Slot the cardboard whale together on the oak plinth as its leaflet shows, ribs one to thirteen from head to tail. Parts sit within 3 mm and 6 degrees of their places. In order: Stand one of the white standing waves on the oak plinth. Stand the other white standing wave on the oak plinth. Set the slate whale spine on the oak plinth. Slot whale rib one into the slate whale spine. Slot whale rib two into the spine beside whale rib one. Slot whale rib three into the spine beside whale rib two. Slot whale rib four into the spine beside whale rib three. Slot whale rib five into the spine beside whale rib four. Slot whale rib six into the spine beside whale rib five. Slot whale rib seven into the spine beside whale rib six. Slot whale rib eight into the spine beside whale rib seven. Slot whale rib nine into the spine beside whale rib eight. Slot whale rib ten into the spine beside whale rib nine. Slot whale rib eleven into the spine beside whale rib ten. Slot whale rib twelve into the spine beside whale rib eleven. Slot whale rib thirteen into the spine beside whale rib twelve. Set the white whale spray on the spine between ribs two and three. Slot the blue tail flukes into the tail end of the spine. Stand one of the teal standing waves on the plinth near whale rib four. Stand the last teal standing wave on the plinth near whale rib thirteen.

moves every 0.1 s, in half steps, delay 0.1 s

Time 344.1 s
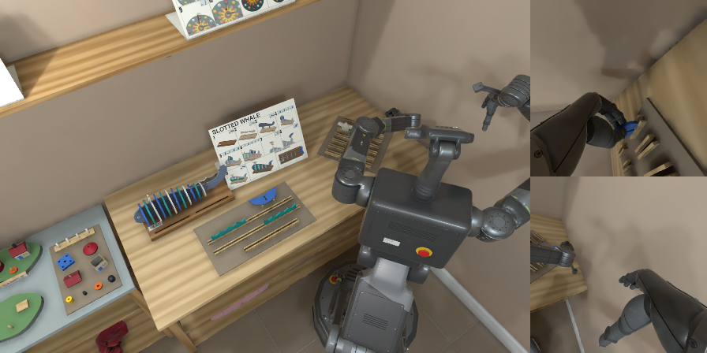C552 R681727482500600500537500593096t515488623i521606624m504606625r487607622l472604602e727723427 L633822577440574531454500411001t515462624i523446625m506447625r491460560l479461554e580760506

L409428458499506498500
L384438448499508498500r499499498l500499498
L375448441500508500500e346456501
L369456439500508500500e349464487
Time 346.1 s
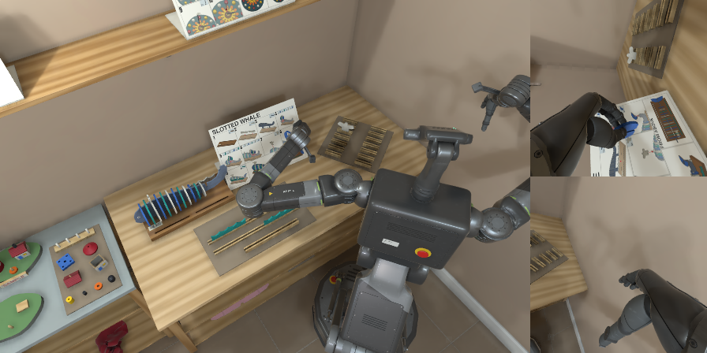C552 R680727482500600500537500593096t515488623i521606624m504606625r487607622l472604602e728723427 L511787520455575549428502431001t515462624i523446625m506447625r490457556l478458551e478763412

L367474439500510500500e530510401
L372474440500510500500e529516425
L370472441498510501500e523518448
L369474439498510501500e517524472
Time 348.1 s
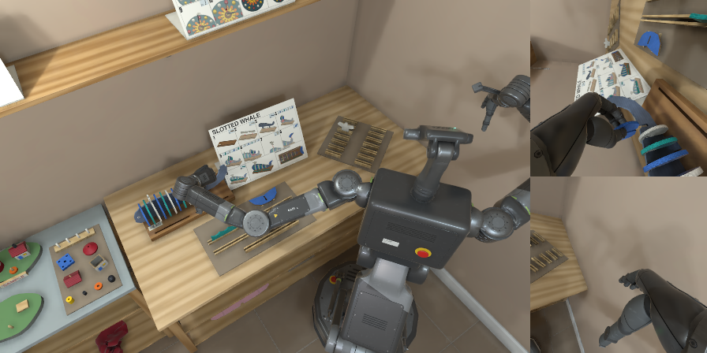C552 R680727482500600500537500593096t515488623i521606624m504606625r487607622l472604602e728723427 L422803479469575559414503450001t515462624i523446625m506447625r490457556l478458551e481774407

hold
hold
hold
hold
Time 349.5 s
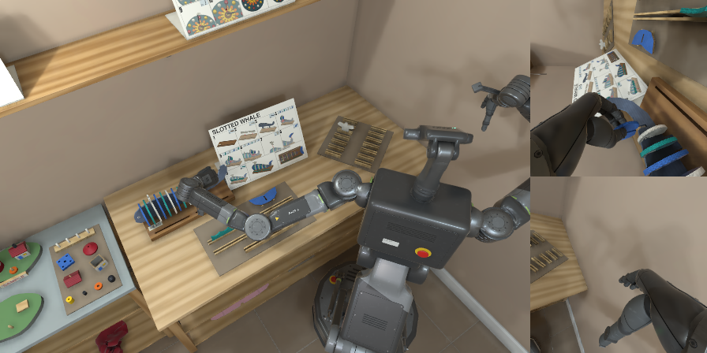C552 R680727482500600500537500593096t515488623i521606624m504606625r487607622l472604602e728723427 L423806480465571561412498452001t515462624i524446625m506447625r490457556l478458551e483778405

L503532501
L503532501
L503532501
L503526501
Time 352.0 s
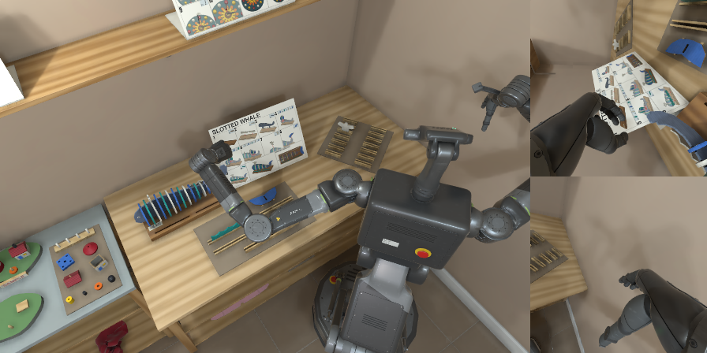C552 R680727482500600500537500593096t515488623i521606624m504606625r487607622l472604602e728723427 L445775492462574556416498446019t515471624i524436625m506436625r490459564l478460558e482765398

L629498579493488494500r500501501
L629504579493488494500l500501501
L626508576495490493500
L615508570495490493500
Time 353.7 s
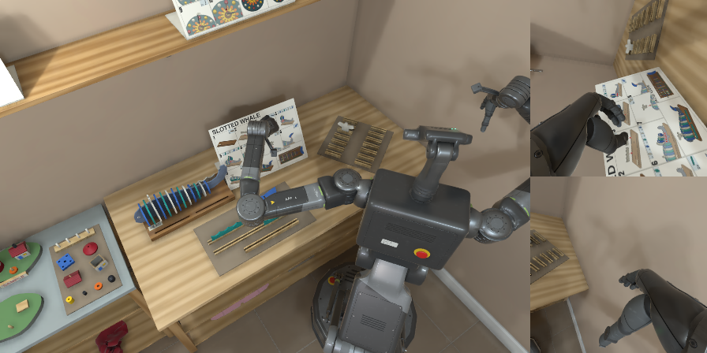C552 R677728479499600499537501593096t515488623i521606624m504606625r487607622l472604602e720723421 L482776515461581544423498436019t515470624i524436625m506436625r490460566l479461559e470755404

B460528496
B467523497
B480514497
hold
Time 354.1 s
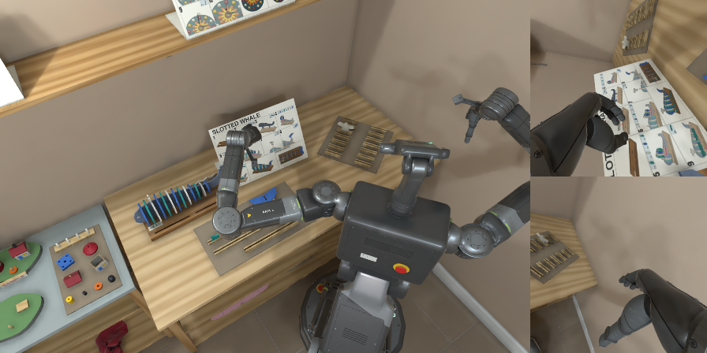C552 R658726465501600500538499593096t515488623i521606624m504606625r487607622l472604602e706723411 L464777504462581546422499437019t515470624i524436625m506436625r490460566l479461559e456755397

hold
hold
hold
hold
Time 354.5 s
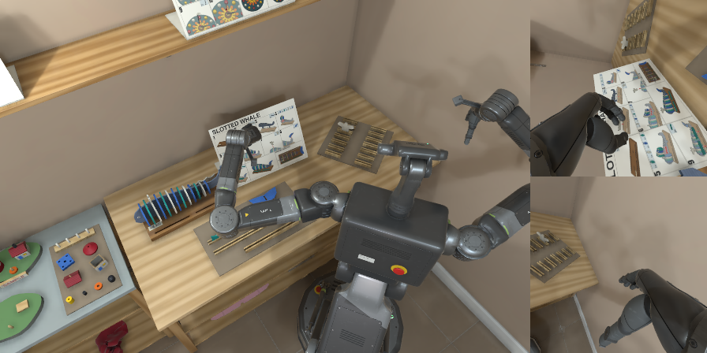C552 R662728467499600499538501592096t515488623i521606624m504606625r487607622l472604602e707723411 L468776506461580545422498437019t515470624i524436625m506436625r490460566l479461559e456755397

hold
hold
hold
hold
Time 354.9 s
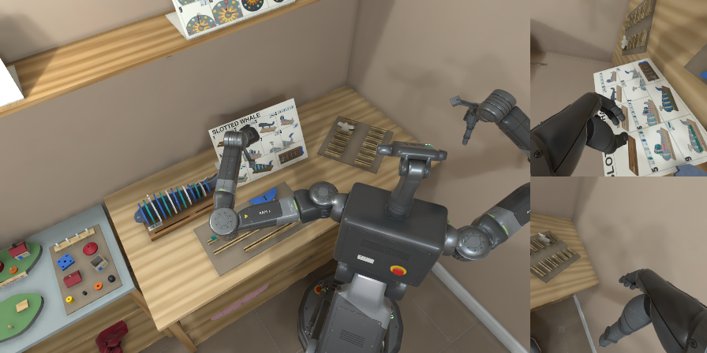C552 R659727466500600500538500592096t515488623i521606624m504606625r487607622l472604602e706723411 L466777505462581545422499437019t515470624i524436625m506436625r490460566l479461559e456755397

hold
hold
L517500511499498498500
L542502525497496499500
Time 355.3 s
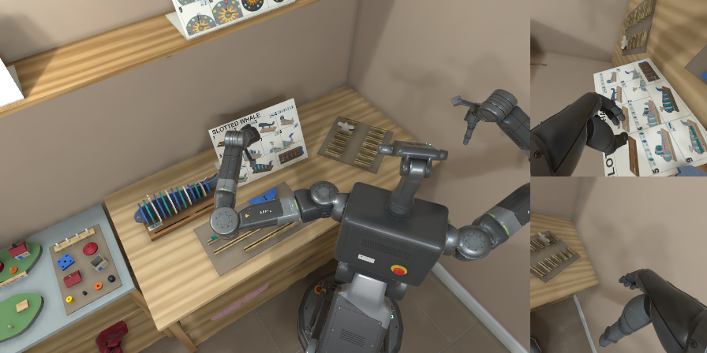C552 R660727466500600500538500592096t515488623i521606624m504606625r487607622l472604602e706723411 L466777505462581545422499437019t515470624i524436625m506436625r490460566l479461559e456755397

L576504546495494498500
L601506562494490496500
L620508574495488493500e492482614
L626508578495488493500e502490632
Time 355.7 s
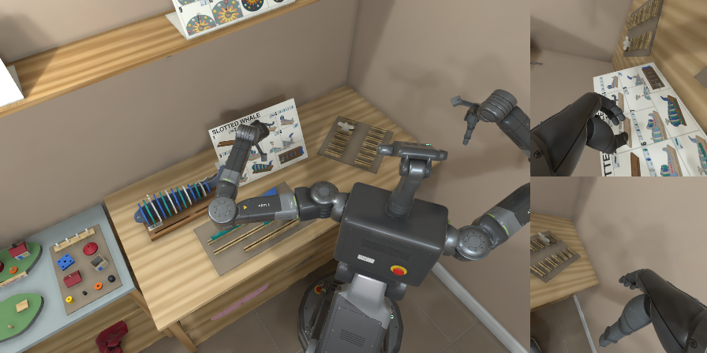C552 R660727466500600500538500592096t515488623i521606624m504606625r487607622l472604602e706723411 L481778514462583540426498433019t515470624i524436625m506436625r490460566l479461559e454750413

L627508580495488493500
L628508577493488494500
L628508577493486492500
L628508577495486491500
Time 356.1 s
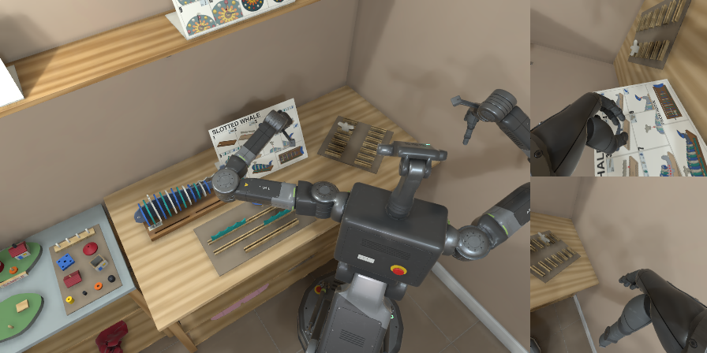C552 R660727466500600500538500592096t515488623i521606624m504606625r487607622l472604602e706724411 L503780528462586535431498428019t515470624i524436625m506436625r490460566l479461559e457750435

L626508578495488493500e566502639
L628508577495488493500
L627508575497488493500
L627512575497488493500
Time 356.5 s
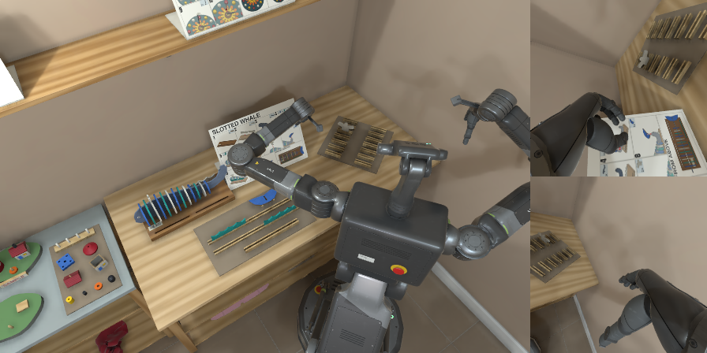C552 R660727467500600500538500592096t515488623i521606624m504606625r487607622l472604602e706723411 L531782545464590526438498421019t515470624i524436625m506436625r490460566l479461559e475751469

L626512576497488493500
L626514576497488493500e615500587
L625522574496488491500
L620526574497488493500
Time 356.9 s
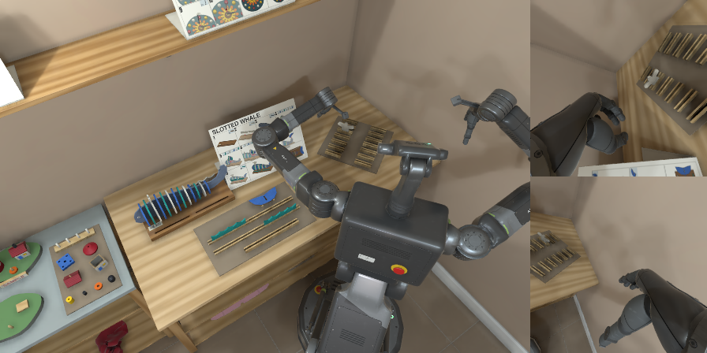C552 R660727467500600500538500592096t515488623i521606624m504606625r487607622l472604602e706723411 L556786560467592520445499416019t515470624i524436625m506436625r490460566l479461559e498752487

L617540571497488493500
L609556567499490492500
L592582557499492492500
L570602544500492494500
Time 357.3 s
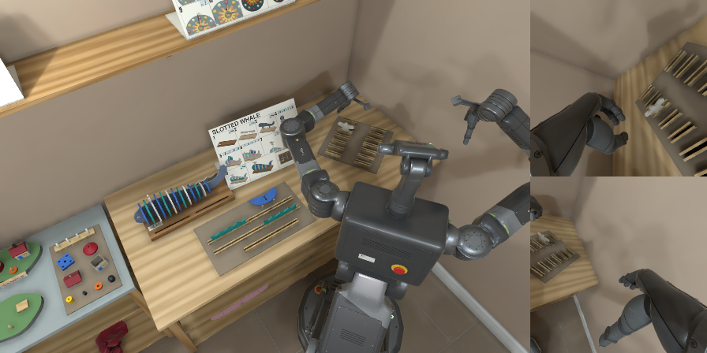C552 R660727467500600500538500592096t515488623i521606624m504606625r487607622l472604602e706723411 L579796574471595515452499412019t515470624i524436625m506436625r490460566l479461559e523756496

L540600525e561540502
L512584510
L496556501
L495538498
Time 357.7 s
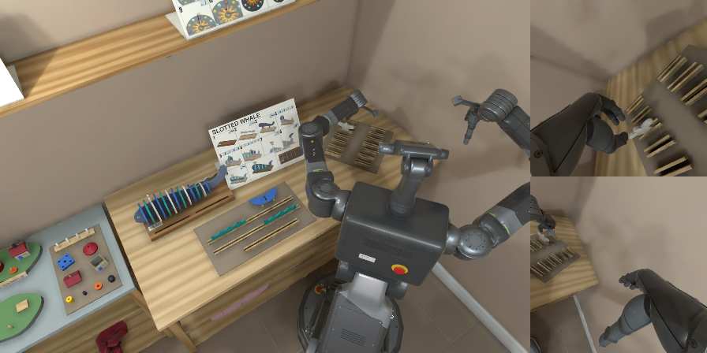C552 R660727467500600500538500592096t515488623i521606624m504606625r487607622l472604602e706723411 L587814578472595513455499411019t515470624i524436625m506436625r490460566l479461559e532764496

L496516500
hold
hold
hold
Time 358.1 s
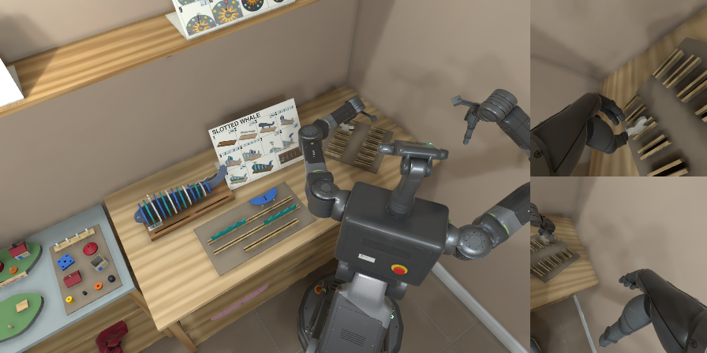C552 R660727467500600500538500592096t515488623i521606624m504606625r487607622l472604602e706723411 L586818579473595514454500411019t515470624i524436625m506436625r490460566l479461559e532765496

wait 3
L499498496
L496498495
hold
hold
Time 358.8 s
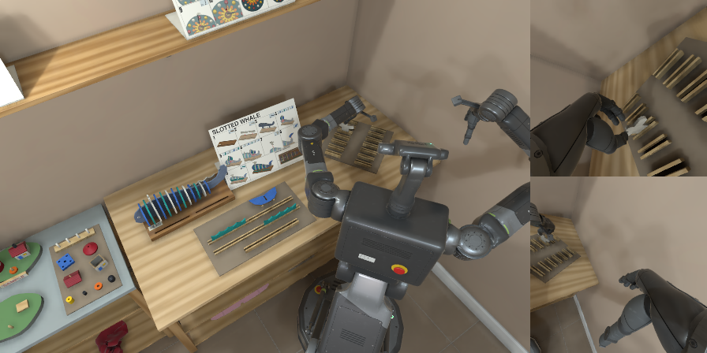C552 R660727467500600500538500592096t515488623i521606624m504606625r487607622l472604602e706723411 L586818578473595514454500411019t515470624i524436625m506436625r490460566l479461559e531765496

hold
L501516497t500497500i500502500m500503500
L503534497t500495500i500504500m500505500
L503542497
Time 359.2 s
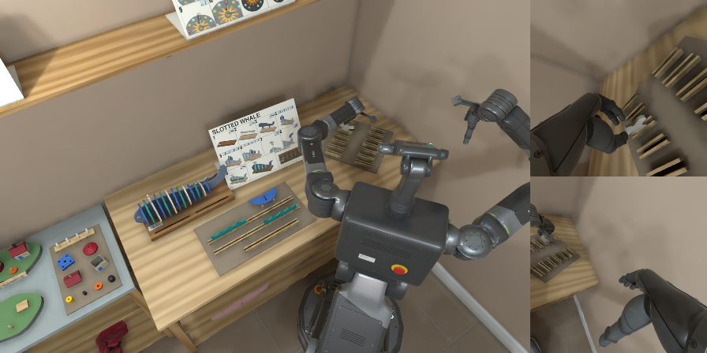C552 R660727467500600500538500592096t515488623i521606624m504606625r487607622l472604602e706723411 L586821578473595514454500411015t515468624i524438625m506439625r490460566l479461559e531766495

L501532497t500496500i500504500m500505500
L499520498t500496500i500504500m500505500
L497510499t500496500i500504500m500505500
Lt500496500i500504500m500505500
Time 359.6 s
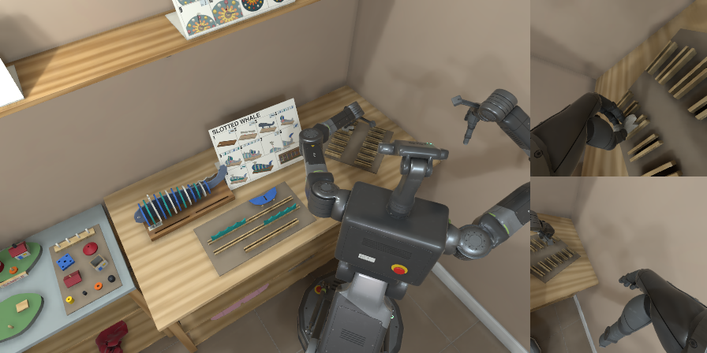C552 R660727467500600500538500592096t515488623i521606624m504606625r487607622l472604602e706723411 L586826578473595514454500411006t515464624i524442625m506444625r490460566l479461559e532769495

Lt500501500i500504500m500501500
Li500505500
Lt500496499i499501500m500502499
Lt501489497i499501499m500505498r500500499l500500499
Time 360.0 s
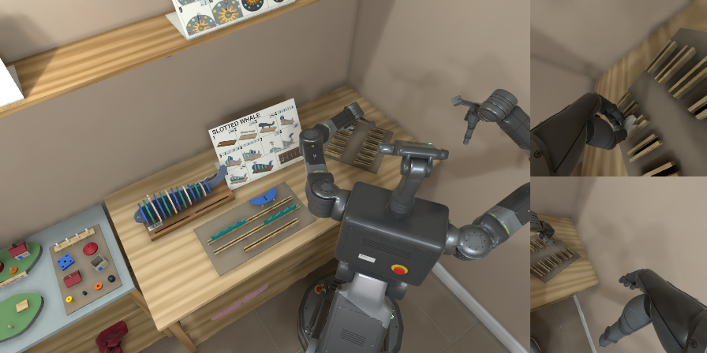C552 R660727467500600500538500592096t515488623i521606624m504606625r487607622l472604602e706723411 L586826578473595514454500411004t515465625i524446626m506445626r490460566l479461559e533769495

L499496498t502484495i498503498m499507497r500500497l501500497
L499488498t502484494i499506497m499508496
L499476496t501486495r500500497l501499497
L493450492r500500497l501499497
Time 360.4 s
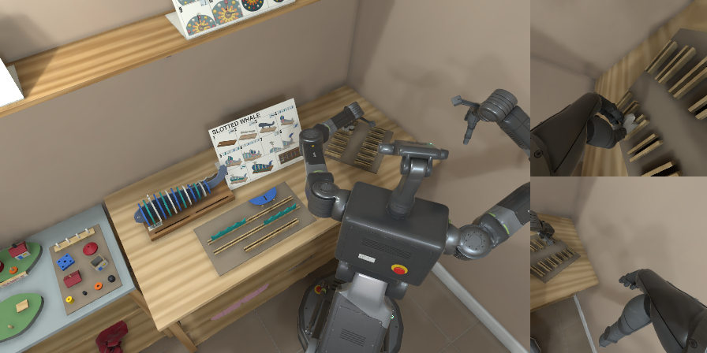C552 R660727467500600500538500592096t515488623i521606624m504606625r487607622l472604602e706723411 L586825578473595514454500411001t515461624i524445625m506446626r490460563l479461557e532769495

L479428484500498500500e463462504
L451416463500494500500r500500497l500500498e426458498
L421424440500490500500
L400438423500488500500i498506498r500499497l500500498
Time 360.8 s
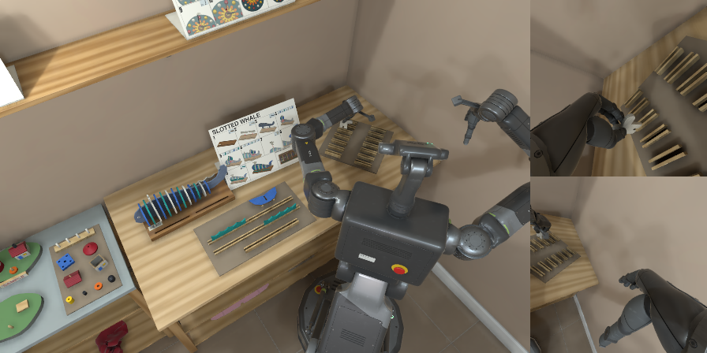C552 R660727467500600500538500592096t515488623i521606624m504606625r487607622l472604602e706723411 L578811572472595514457500410001t515462624i524445625m506446625r491460559l479460554e518762494

L391448418500486500500
L390460416498486501500
L390466416498486501500r499499498l500499499
L390470414498486501500e397478439
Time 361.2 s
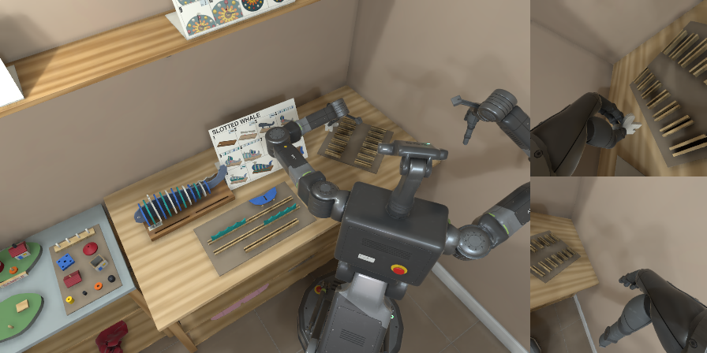C552 R660727467500600500538500592096t515488623i521606624m504606625r487607622l472604602e706723411 L557802556471595512465501406001t515462624i523445625m506446625r490459557l479460552e495759485

L389470412498486501500
L389472412498486501500
L390474414498486501500r500498499l500499499
L388476415498486501500
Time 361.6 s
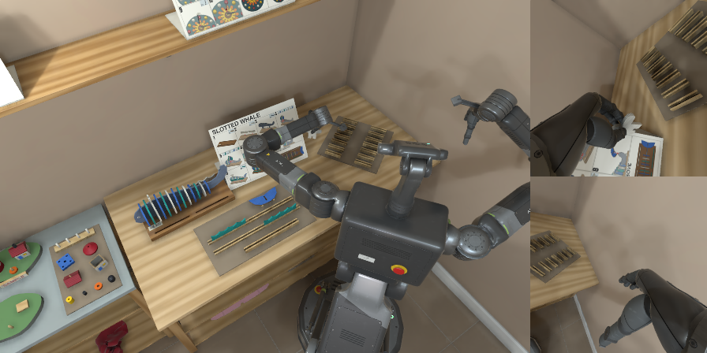C552 R660727467500600500538500592096t515488623i521606624m504606625r487607622l472604602e706723411 L535797539470595509474501403001t515462624i523445625m506446625r490458556l478459551e475755470

L387476413498486501500
L389476412498486501500
L390474414498486501500
L388474415500486500500
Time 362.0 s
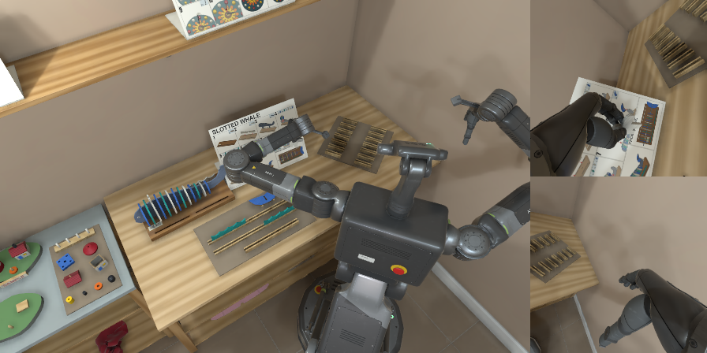C552 R660727467500600500538500592096t515488623i521606624m504606625r487607622l472604602e706723411 L513793522469595506483501401001t515462624i523445625m506446625r490457555l478458551e461750447

L388474415500486500500e457484354
L387472417500486500500e471490353
L388472421498486501500e484498358
L385472424498484501500
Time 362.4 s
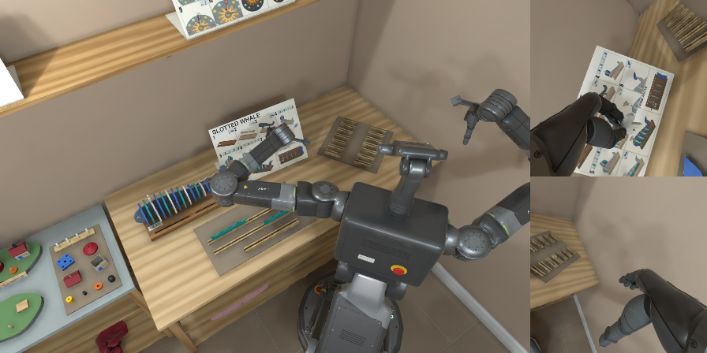C552 R660727466500600500538500592096t515488623i521606624m504606625r487607622l472604602e706723411 L490788506469595504493501400001t515462624i523445625m506446625r490457555l478458551e454748418

L386472426500484500500
L383472429500484500500
L382470432500484500500e523504393
L379468435498484501500e525508413
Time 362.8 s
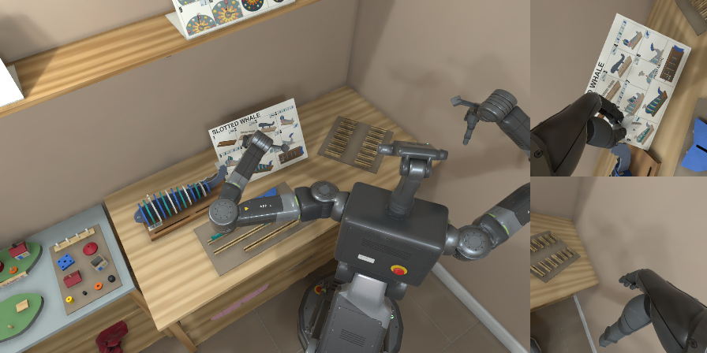C552 R660727466500600500538500592096t515488623i521606624m504606625r487607622l472604602e706723411 L470783493469595501502502400001t515462624i523445625m506446625r490457555l478458551e456747399

L378468438498482501500e524506429
L377468442501482502500e523504442
L378468444501482502500t500487496e519502454
L377466447501482502500e513500472
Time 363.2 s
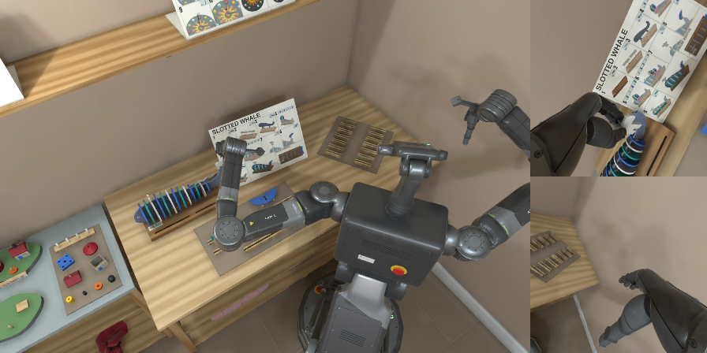C552 R660727466500600500538500592096t515488623i521606624m504606625r487607622l472604602e706723411 L442777479469595497515502401001t515462624i523445625m506446625r490457555l478458551e461749381

L374464450499480503500e507496484
L373464453500480500500
L374466456500480500500
L374466456501480502500
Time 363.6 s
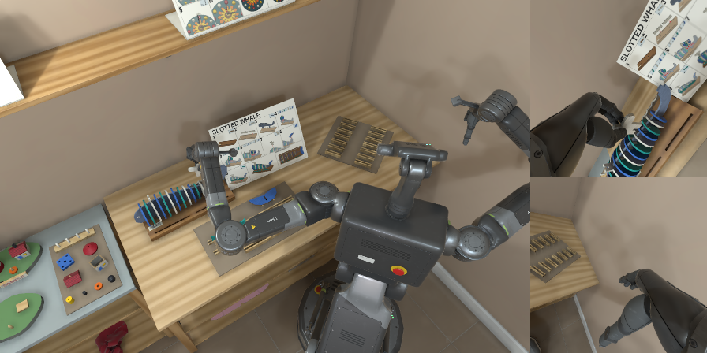C552 R660727466500600500538500592096t515488623i521606624m504606625r487607622l472604602e706723411 L416770469471595493528502404001t515462624i523445625m506446625r490457555l478458551e462747380

L372466457499480503500
L370468458499480503500
L371474460499480503500
L371482460501480504500
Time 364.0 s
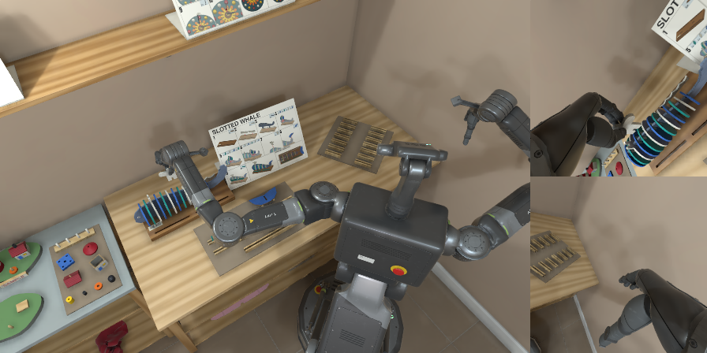C552 R660727466500600500538500592096t515488623i521606624m504606625r487607622l472604602e706723411 L390765460472595489541502409001t515462624i523445625m506446625r490457555l478458551e459744387

L375494460501480504500
L402524469499484503500
L435552482499490503500
L469566493
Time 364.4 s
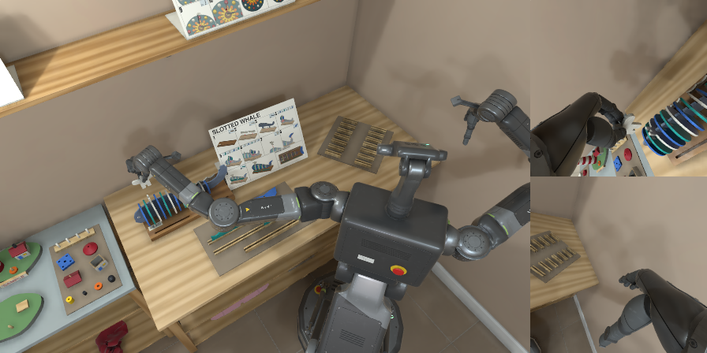C552 R660727466500600500538500592096t515488623i521606624m504606625r487607622l472604602e706723411 L370769453473595487550502414001t515462624i523445625m506446625r490457555l478458551e456744398

L491562499
L503548501
L505530502
L503514503
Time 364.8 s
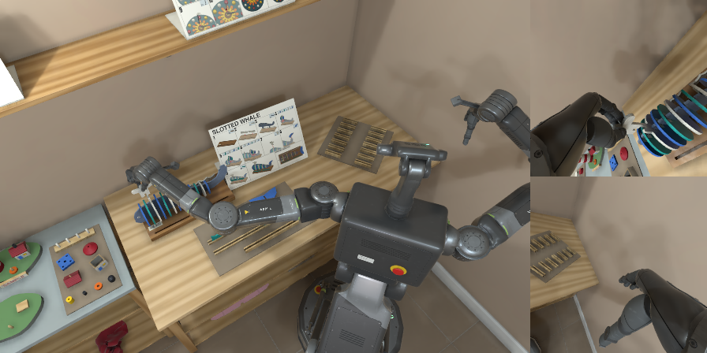C552 R660727466500600500538500592096t515488623i521606624m504606625r487607622l472604602e707723411 L368779453472595486551503414001t515462624i523445625m506446625r490457555l478458551e456750397

L503504503
hold
hold
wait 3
L506496504
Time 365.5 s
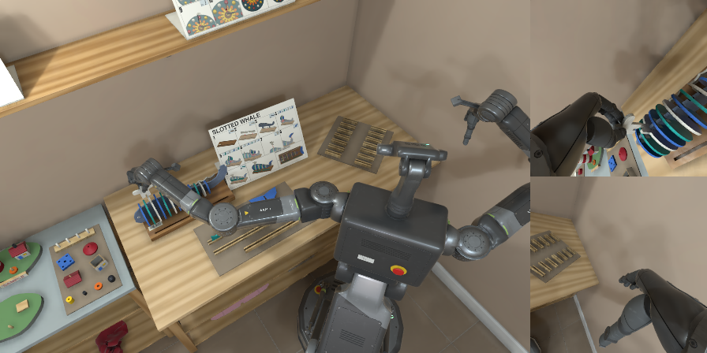C552 R660727466500600500538500592096t515488623i521606624m504606625r487607622l472604602e706723411 L368780453472595486551503414001t515462624i523445625m506446625r490457555l478458551e456750397

hold
L505496502
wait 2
L505502502497502499500
L506508504496506500500
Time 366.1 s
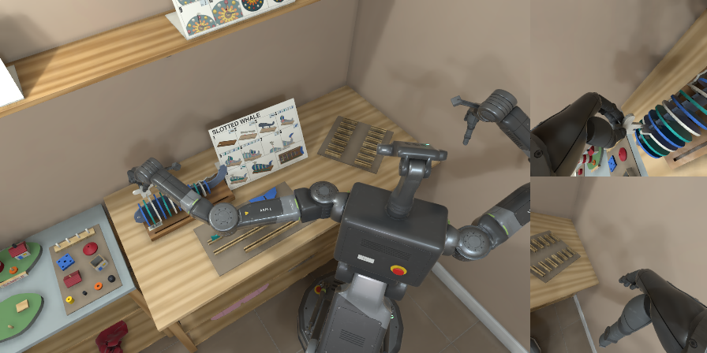C552 R660727466500600500538500592096t515488623i521606624m504606625r487607622l472604602e706723411 L369780453472595486551503414001t515462624i523445625m506446625r490457555l478458551e456750397

L504516505496506500500
L503520503
L503514501
Lm499509496
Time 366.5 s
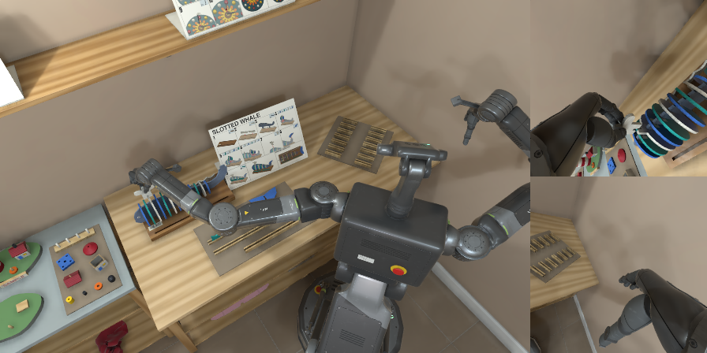C552 R660727466500600500538500592096t515488623i521606624m504606625r487607622l472604602e706723411 L369783454472595485548500412001t515462624i523445625m506446625r490457555l478458551e456751398

hold
hold
L503508501
L503522501
